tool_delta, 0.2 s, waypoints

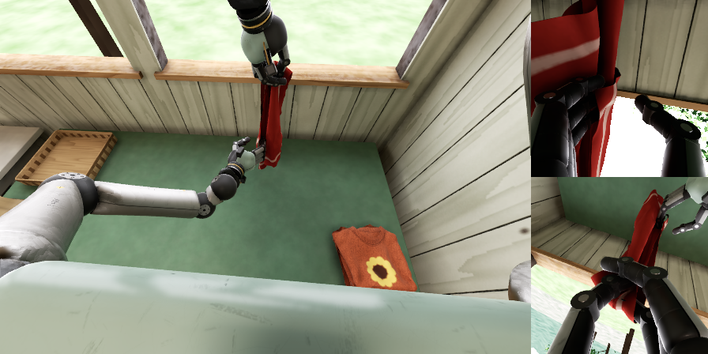R 27 292 482, 28 90 33, -92 35 -17, 0, tips 0 9 139, 23 -11 140, 0 18 151, -23 -12 140. L -42 568 511, 34 20 92, -94 0 35, 37, tips 0 28 145, 23 -26 147, 0 -26 147, -23 -26 147. Base. Head 5 57. Camera 803, 0 84 54, 100 0 0

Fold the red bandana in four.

R501500500t500512491i500500500m500469486r500499499 L493504513501500500488t500493500i500507500m500507500r500508500 B500500500 E500499
